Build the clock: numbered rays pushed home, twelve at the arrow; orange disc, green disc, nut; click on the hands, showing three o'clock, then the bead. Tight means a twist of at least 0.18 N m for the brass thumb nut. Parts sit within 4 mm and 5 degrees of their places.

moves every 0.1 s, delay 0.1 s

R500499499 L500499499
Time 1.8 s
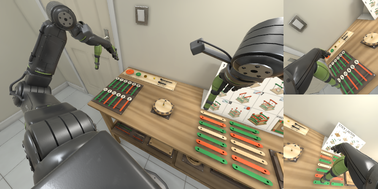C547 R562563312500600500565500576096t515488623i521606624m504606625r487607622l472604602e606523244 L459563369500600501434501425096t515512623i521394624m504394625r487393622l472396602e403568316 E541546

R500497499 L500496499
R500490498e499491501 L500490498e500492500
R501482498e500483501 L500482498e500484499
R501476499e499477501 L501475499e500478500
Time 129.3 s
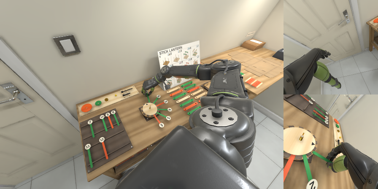C548 R511641380492599507401493484006t515535625i524555625m507556625r490543556l478542551e585561336 L360563206499600500566501425096t515512623i521394624m504394625r487393622l472396602e405568143 E459548

R500499493
R500500495
Rt504511497m499495498
hold
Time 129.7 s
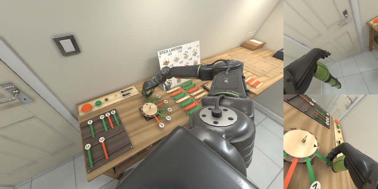C548 R510641378492599506401493485006t513535625i524555625m507556625r490543556l478542551e586561336 L360563206499600500566501425096t515512623i521394624m504394625r487393622l472396602e405568142 E459548

hold
Rt502506499i499498500m500497499
Rt499500500i500499500m501500500
Rt499498500i500502500m500502500
Rt500496500i500504500m500504500
Rt501491499i501511499m500510499r500499502l500499501
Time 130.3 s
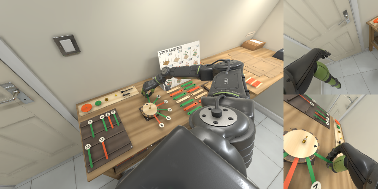C548 R510642378492600506401493484011t513532625i524557625m507558625r490543556l478542551e586561336 L360563206499600500566501425096t515512623i521394624m504394625r487393622l472396602e405568143 E459548

Ri500510500m500509500r500498505l501498505
Rt501496499r500499504l500499503
Rt501500500r500498506l501498505
Rr500499505l501499504
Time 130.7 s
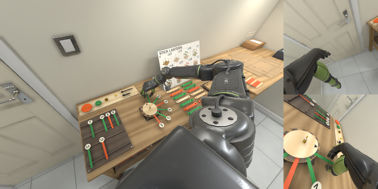C548 R511642378492600506401493484026t515526624i524566625m507567625r490541562l478540556e586561336 L360563206499600500566501425096t515512623i521394624m504394625r487393622l472396602e405568143 E459548

R501499500500499500500
Rr500500502
R500499500500499500500r500500502l500500501
R500497500l500500501
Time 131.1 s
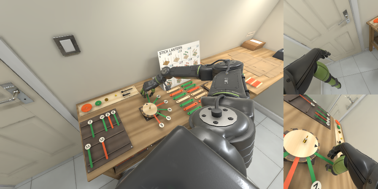C548 R511641378492600505402493483026t515526624i524567625m507567625r490541566l479539559e585561336 L360563206499600500566501425096t515512623i521394624m504394625r487393622l472396602e405568143 E459548

R500493501
R501491503
R501490506
R501492514498502500500
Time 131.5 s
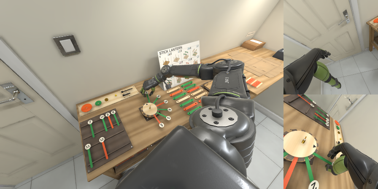C548 R511638380492600506402493483026t515526624i524567625m507567625r490541566l479539559e586560336 L360563206499600500566501425096t515512623i521394624m504394625r487393622l472396602e405568143 E459548

R501497525497503500500e485503509
R501500533497504500500t500505499i500498499m500498499
R500500533497504500500t502519495i499491498m499491497r500500498l500500498
R501503524497503499500t501508498i499496499m500496499r500500499l501500500
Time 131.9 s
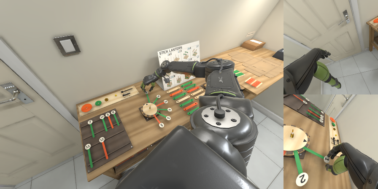C548 R511638392492600501401492489017t515532623i524564624m506564624r490541566l479539559e577563341 L360563206499600500566501425096t515512623i521394624m504394625r487393622l472396602e405568142 E459548

R501508513t502520493i498490498m499490497r500500498l500500498
R501510505500501500500t499498501i500501501m500500501r500500501l500500501
R501508501t501511496i500494498m500494498r500500498l500500499
R501505499t498486505i501506502m501506503r500500501l500500502
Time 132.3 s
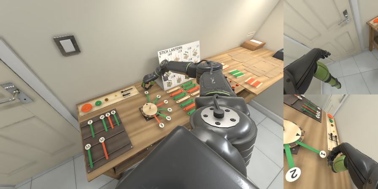C548 R511642396492600499401492491000t516543621i523558624m506558623r490541565l478539558e573567342 L360563206499600500566501425096t515512623i521394624m504394625r487393622l472396602e405568142 E459548

hold
Rt499486504i501506502
hold
hold
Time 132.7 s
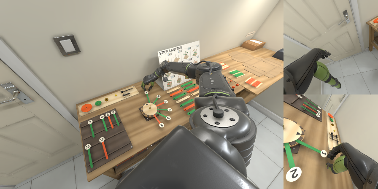C548 R511643396493600499401493491018t515531624i524563625m507563625r490541566l478539560e573567342 L360563206499600500566501425096t515512623i521394624m504394625r487393622l472396602e405568142 E459548

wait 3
R500498499
R500497497
R501497496500499500500
R502498495
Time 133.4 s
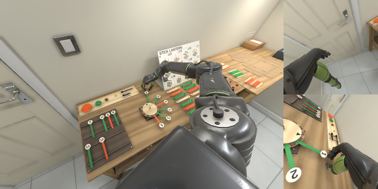C548 R511642395493600499401493490018t515530624i524563625m507563625r490541566l478539560e573566342 L360563206499600500566501425096t515512623i521394624m504394625r487393622l472396602e405568142 E459548

R502498495
R502499495
hold
R503500496500501499500
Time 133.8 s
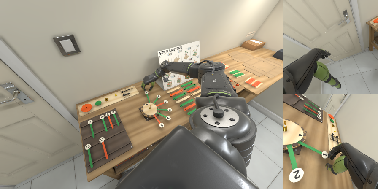C548 R511642394493600500401493490019t515530624i523564625m507563625r490541566l478539560e575566341 L360563206499600500566500425096t515512623i521394624m504394625r487393622l472396602e405568142 E459548

R506500497500502499500
R509500497500503500500
R511500497500504500500
R512500497499505500500i501499500
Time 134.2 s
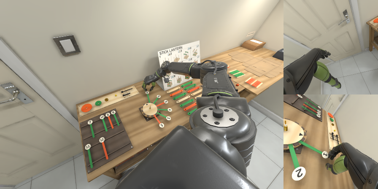C548 R514642394493600501400493494019t515530624i523564625m507563625r490541566l478539560e578565340 L360563206499600500566500425096t515512623i521394624m504394625r487393622l472396602e405568142 E459548

R510501497499505500500
R508501497500503500500
R505500497500501500500
hold
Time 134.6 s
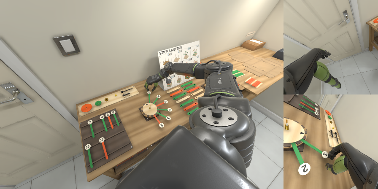C548 R518642394493600501400493501018t515530624i524563625m507563625r490541566l478539560e580564338 L360563206499600500566501425096t515512623i521394624m504394625r487393622l472396602e405568142 E459548

R500499495
R500499493
R500500491
R500500488
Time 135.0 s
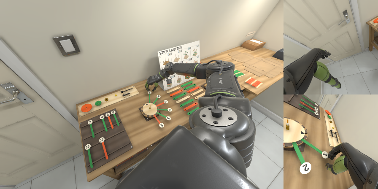C548 R518642393493600501400493501018t515530624i523562625m507563625r490541566l478539560e582563338 L360563206499600500566500425096t515512623i521394624m504394625r487393622l472396602e405568142 E459548

R500500486
R500500486i501502500
R499500488
R499500489
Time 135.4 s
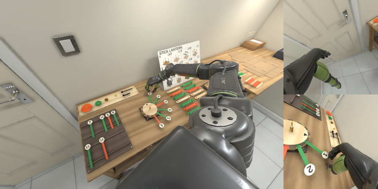C548 R518642390493600501400493501018t515530624i523562625m507563625r490541566l478539560e584562336 L360563206499600500566501425096t515512623i521394624m504394625r487393622l472396602e405568142 E459548

Ri501502501
R500500493
Ri502502501
hold
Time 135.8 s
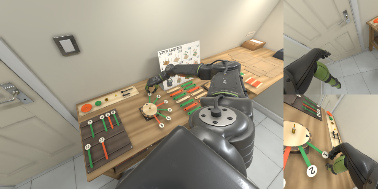C548 R518642389493600501400493501018t515530624i523563626m507563625r490541566l478539560e584562336 L360563206499600500566500425096t515512623i521394624m504394625r487393622l472396602e405568142 E459548

hold
R500500497
R500500499
R500500501
R500499502i501501500
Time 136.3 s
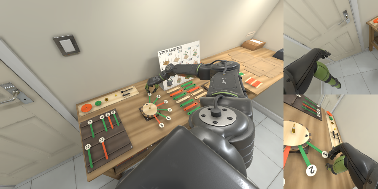C548 R518642390493600501400493501019t515530624i524564626m507563625r490541566l478539560e583563337 L360563206499600500566501425096t515512623i521394624m504394625r487393622l472396602e405568142 E459548

R500496502
R500492501500500500500
R500486500i499500500
R499482498i499499500
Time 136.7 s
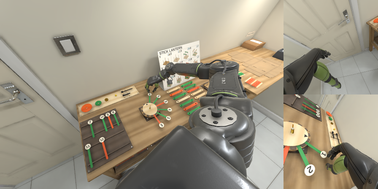C548 R518638390493600500400493501019t515530624i525564626m507563625r490541566l478539560e584562337 L360563206499600500566501425096t515512623i521394624m504394625r487393622l472396602e405568142 E459548

R495485493500499500500
R489492484500498500500
R480497471500496500500
R472498459500494500500
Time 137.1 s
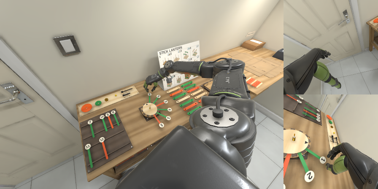C548 R513635383494600500400494497019t515530624i524564626m507563625r490541566l478539560e586560336 L360563206499600500566501425096t515512623i521394624m504394625r487393622l472396602e405568143 E459548

R464499450500492500500e501496500
R460499444499491500500e497496503
R458499442499491500500
R458499441500491501500
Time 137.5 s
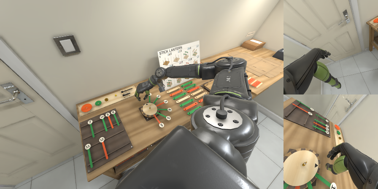C548 R497635360494600500401494485019t515530624i524564626m507563625r490541566l478539560e585559337 L360563206499600500566501425096t515512623i521394624m504394625r487393622l472396602e405568143 E459548

R458499441500491501500
R459499443499491500500
R459499442499491500500e468508516
R459499442500491500500e462508517
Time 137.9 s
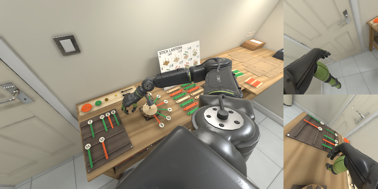C548 R479635334494600499404494471019t515530624i524564626m507563625r490541566l478539560e574562342 L360563206499600500566501425096t515512623i521394624m504394625r487393622l472396602e405568143 E459548

R459499442500491500500e456511516
R460499443499491500500
R462499445499491501500
R465500450500492501500
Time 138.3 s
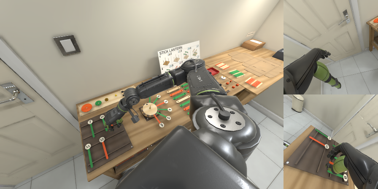C548 R459635306495600498410494457019t515530624i524564626m507563625r490541566l478539560e553568348 L360563206499600500566501425096t515512623i521394624m504394625r487393622l472396602e405568143 E459548

R471503458500494500500
R479506470500496500500
R489507483500497501500
R497506492
